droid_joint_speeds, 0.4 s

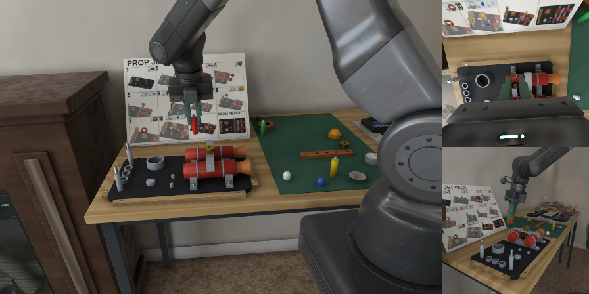R joints -44 41 87 -13 44 56, 514 305 938, 21 -2 -98, -5 -100 1, 14. Torso joints 470. Camera -235 312 1229, 89 -9 -45, -13 -99 -4

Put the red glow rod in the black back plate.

[-0.39, 0.21, -0.21, -0.07, 0.06, 0.45, 1.00, 0.000]
